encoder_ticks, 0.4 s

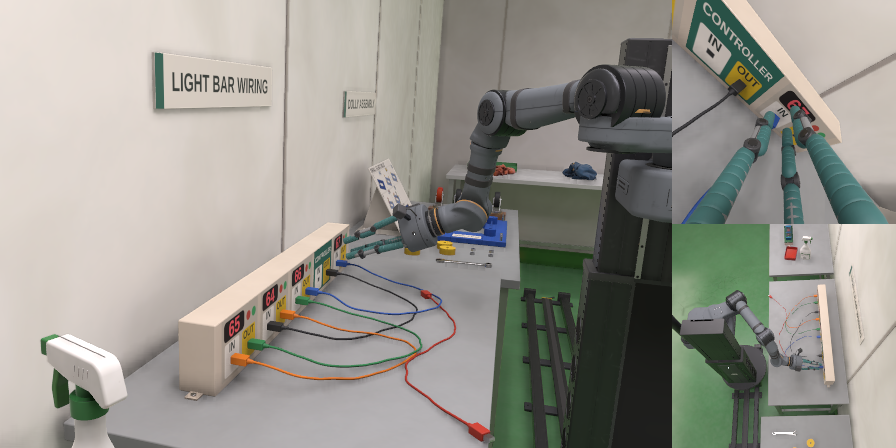R joints 66 77 90 78 -37 -69 118, -182 -643 78, -3 -92 -40, 3 -40 92, 30. Torso joints 820. Base. Camera 1197 -297 442, -94 -27 -21, -28 96 4
2798,2919,3067,2930,1628,1262,3396,30,820,0,0,2048

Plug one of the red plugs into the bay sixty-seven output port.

2632,3081,3004,3097,1817,1188,3326,30,820,0,0,2048
